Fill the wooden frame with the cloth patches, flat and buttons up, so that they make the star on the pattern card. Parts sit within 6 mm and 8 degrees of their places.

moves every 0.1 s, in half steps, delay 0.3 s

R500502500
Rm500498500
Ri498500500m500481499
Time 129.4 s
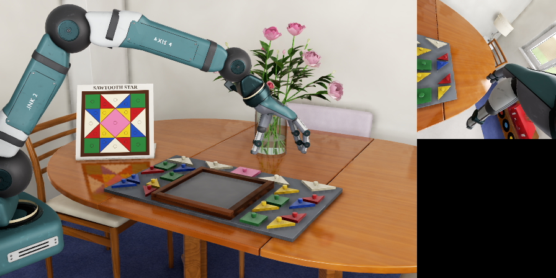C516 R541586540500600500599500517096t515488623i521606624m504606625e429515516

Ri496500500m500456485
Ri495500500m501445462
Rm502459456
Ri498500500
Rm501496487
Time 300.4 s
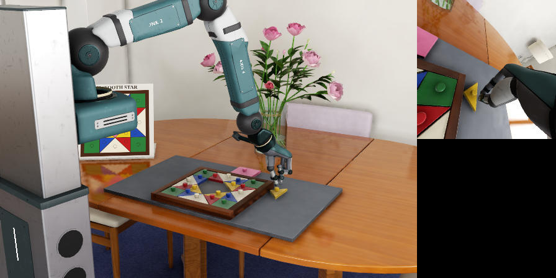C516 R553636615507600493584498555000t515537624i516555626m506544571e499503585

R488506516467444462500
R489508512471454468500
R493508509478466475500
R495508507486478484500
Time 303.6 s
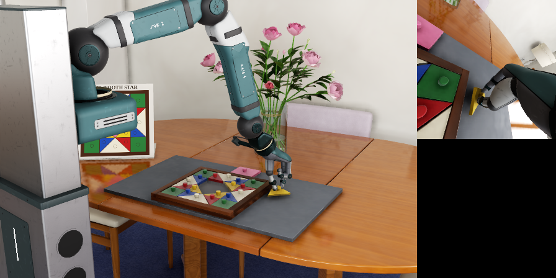C516 R553640615501600495587501550004t515532624i516558626m507544569e500507585

R499510510513518504500
R499508508511516505500
R501508508508512503500
hold
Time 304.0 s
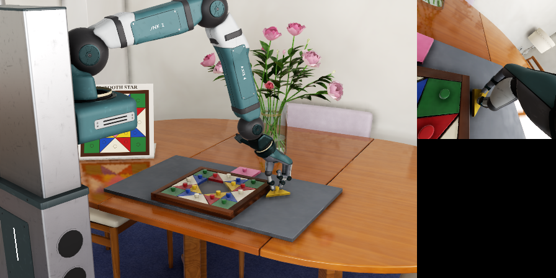C516 R553642617496600505593502537004t515532624i516557625m507544569e501508586

R500506502502502500500
Rt502504499i500497499
hold
hold
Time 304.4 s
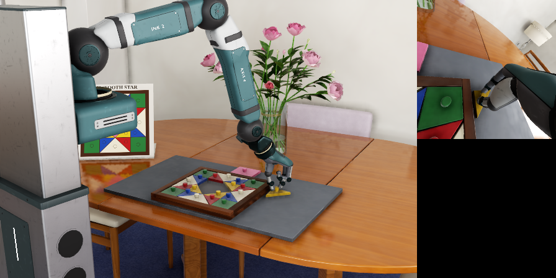C516 R553642618495599509595502532004t515532624i516557625m507544569e501509586

R498482500
R490458501
R465442509506502501500
R434442517510504503500
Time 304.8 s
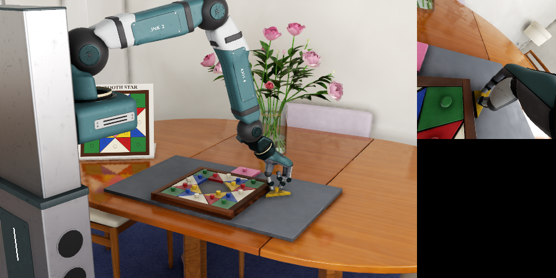C516 R553641618495599510595502532004t516532624i516558625m507544569e501508586

R409456526513504504500t500503499
R393474529515504504500
R383488532517502506500i500497499
R381496532517502506500
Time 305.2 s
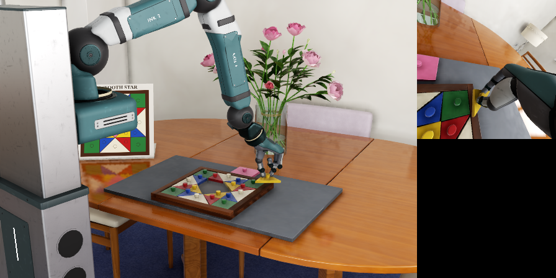C516 R541630622495599516595501530004t516532624i516558625m507544569e494496588

R382502534517500506500t500503500m500500501
R387508531517498508500
R405520527515498506500
R426530522511498507500
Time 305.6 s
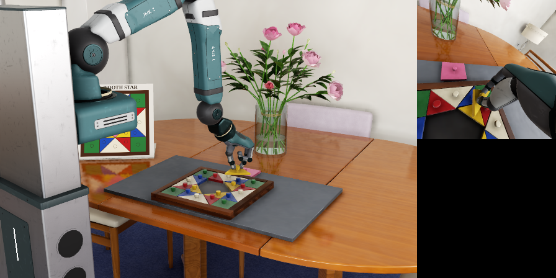C516 R517628628492596528596500529004t516532624i516558625m507544569e487492596

R458534516
R483530508
R494520503502500500500
R498512500
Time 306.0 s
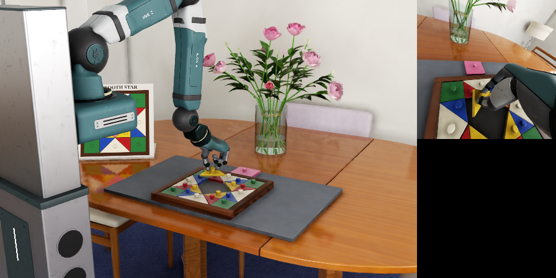C516 R502632632488593535595502530004t516532625i516558625m507544570e484497604

R500508500500500500500
hold
hold
hold
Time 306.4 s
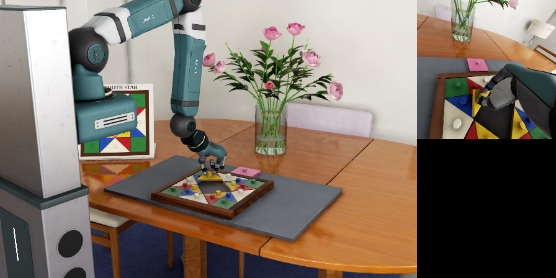C516 R501635633488593535595501530004t516532625i516558625m507544570e484500605

R504506497492492497500
R505510495485484494500
R505516495
R502522498496496499500
R498522502
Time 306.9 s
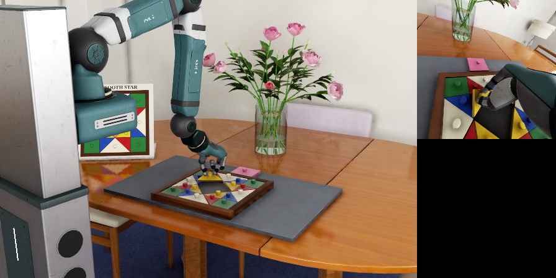C516 R502636632487594531594501533004t516532625i516558625m507544570e484500605

R499516504502502502500
R498510502
hold
R500506498t499503499
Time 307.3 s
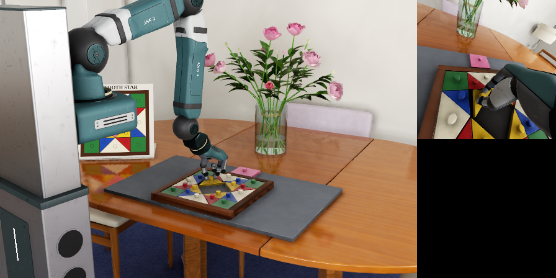C516 R502639632487595528593501537004t516532625i516557625m507544570e485503606

hold
R500504500
hold
hold
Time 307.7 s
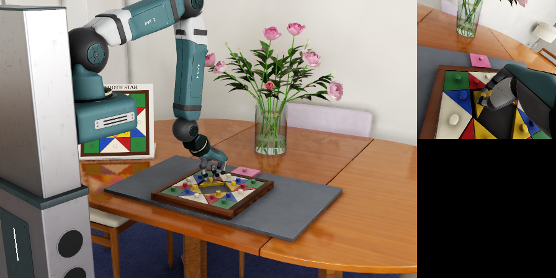C516 R502640632487595529593502536004t516532625i516558625m507544570e485504606

R499502504
R497502510
R496502515502500502500
R494502517504500501500t499502500i500498500
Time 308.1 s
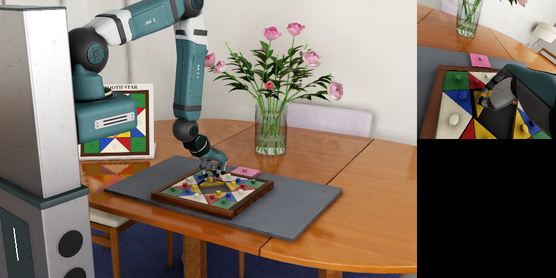C516 R502640633487595529593502536004t516532624i516558625m507544570e485504606

R496502513t500501500i500499500
Rt501499500i500501500
Rt501497500i500503500
Rt501495500i500505500
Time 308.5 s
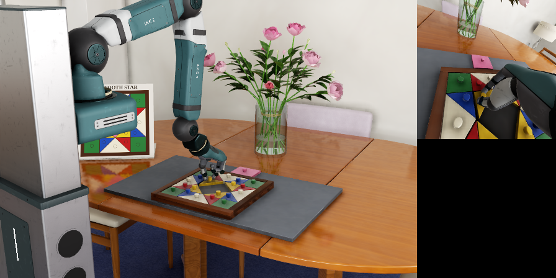C516 R501640635486594531593502536005t515531625i516558626m507544570e484504607

Rt500496500
Rt499499500i499505500m500500502
R500500502
R503482504498498498500m500500502
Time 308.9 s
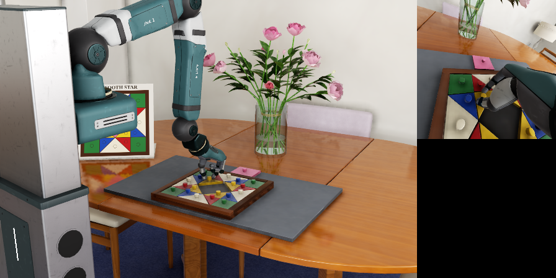C516 R501640636486594531593502536010t516528625i516561626m507544570e484504607

R510462511495492495500t500501500m500500502
R533458534486476486500
R554466557475458477500
R570480573468448472500m499499501
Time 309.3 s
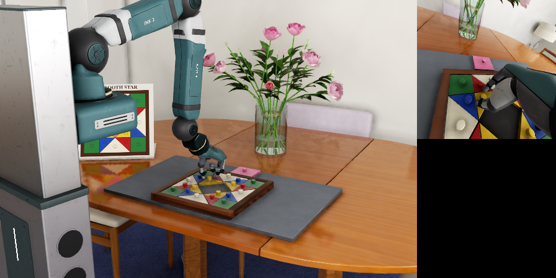C516 R501637636487594530593501537012t515527625i515565626m507544572e483500606

R575490577467444468500
R573500575467442468500
R570506573470444470500
R559514563474452473500
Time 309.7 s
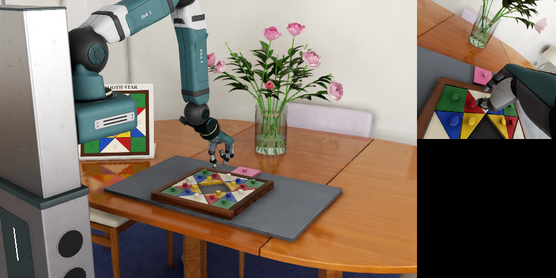C516 R513631647497599510577496563011t515528625i515565626m506544574e481496606

R547520548481462478500
R528526528488476487500
R512526513495490495500
R502518502
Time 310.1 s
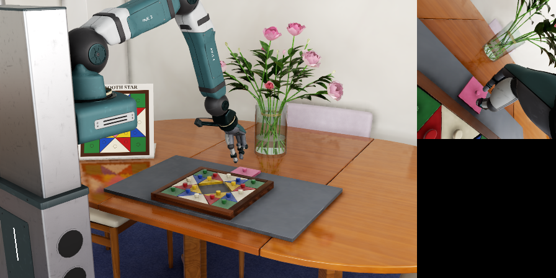C516 R528633661517598491548500588011t515528625i515565626m506543574e482504609

hold
R500502500
hold
R500504500
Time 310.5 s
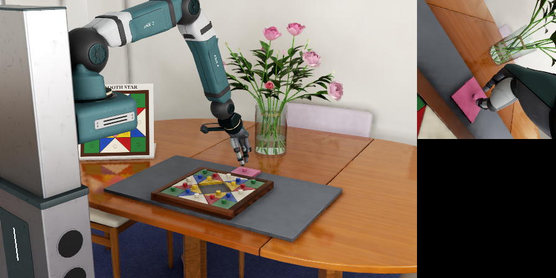C516 R530636663521597489541502591011t515528625i515565626m506543574e482508610

R500516500
R500528500
R500532500
R500528500t500506500i501494500
R500518500502500498500
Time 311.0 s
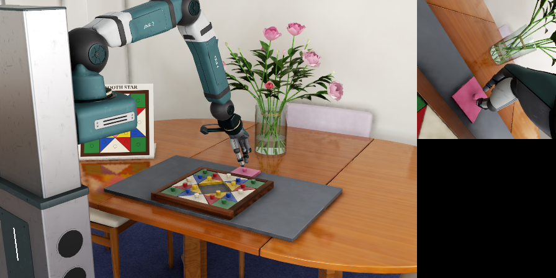C516 R530638663521597489542501591011t515528625i515565626m506543574e483510611

R500510500t500506500i501493500
Rt500501500i500494500
Rt500502499i500497499
Rt501507498i501494498m500500499
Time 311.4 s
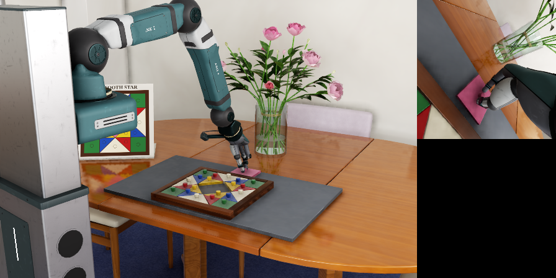C516 R530643663522597490541500591004t515533625i516560626m506543574e483513611

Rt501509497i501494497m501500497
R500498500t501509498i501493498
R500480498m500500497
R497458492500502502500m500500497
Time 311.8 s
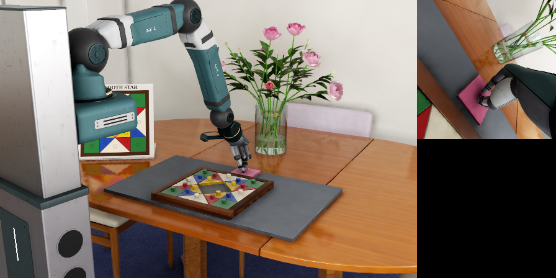C516 R530643663522597490541500591002t515533624i516558626m506543573e483514611

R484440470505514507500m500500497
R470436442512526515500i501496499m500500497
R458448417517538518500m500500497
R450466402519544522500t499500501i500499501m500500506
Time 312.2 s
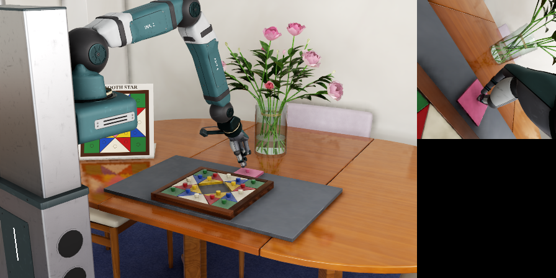C516 R529635661520598490545500589000t516540623i517553624m506543569e482505609

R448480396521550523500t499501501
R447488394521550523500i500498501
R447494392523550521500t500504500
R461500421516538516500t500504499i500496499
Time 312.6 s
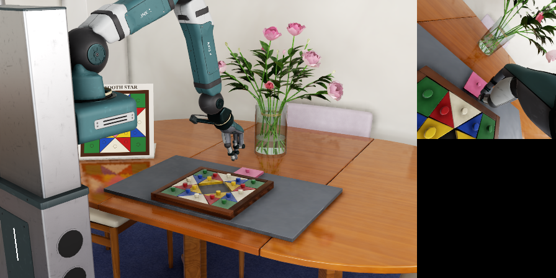C516 R518626642504600501570496572000t515539624i517553625m507543572e481491602

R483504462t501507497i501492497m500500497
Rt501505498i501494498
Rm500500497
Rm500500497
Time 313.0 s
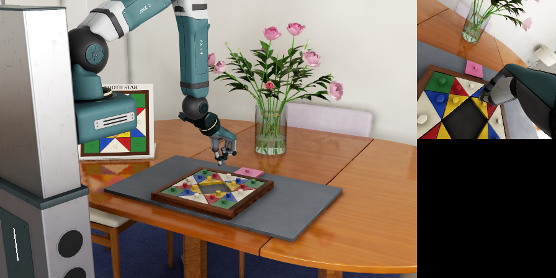C516 R510625627495599513586498551000t515541624i517552626m506543573e483488597

R503508508498496498500t500503499i500497499m500500498
R513522522495488495500t500497500i500504500m500500501
R529528547488476489500t500490500i499511500m500500504
R549522578481460482500t500488500i499515500m500500505
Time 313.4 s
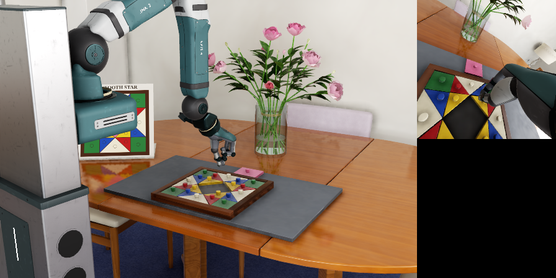C516 R510626628495599512585498552000t515540624i517551626m507544569e483488598

R562510601477450477500i499511500
R565506610474446475500i499505500
R563510607476448475500
R555520591481454476500
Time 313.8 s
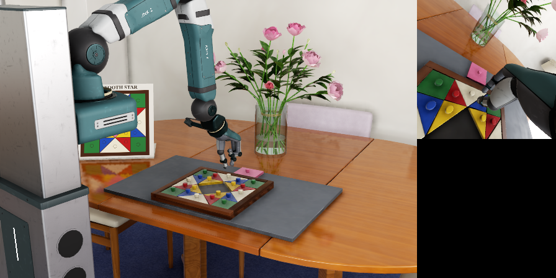C516 R520630642505600500569497572009t515529624i516564625m507543574e483494602

R537528566485466482500
R519532534493482491500
R506528511
R500516502t500501500
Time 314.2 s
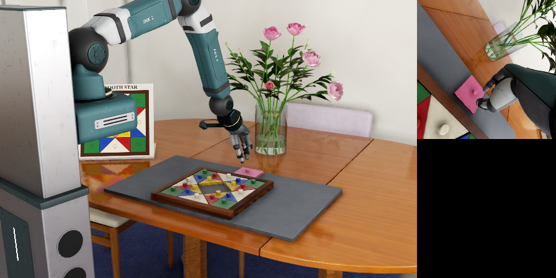C516 R532633660522597489542501591012t515528624i515565625m507543574e483504608

R498508500
hold
hold
R500516500
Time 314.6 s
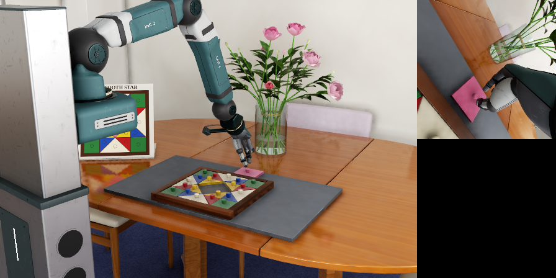C516 R533636661524596488540501592011t515528624i515565625m507543574e483508609

R500530502
R500534502
R500528500t500504500i500496500
R500516498
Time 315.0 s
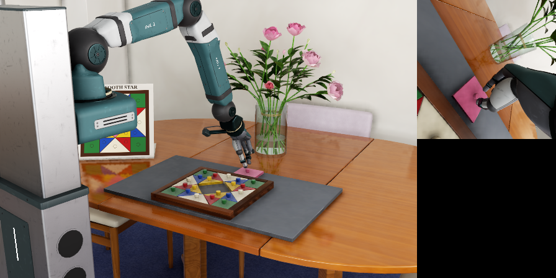C516 R533639661524596488540501592011t515529624i515565625m507543574e484510610

R500508500t500504500i500495500
Rt500504500i501495500
Ri501495500
Rt500499500
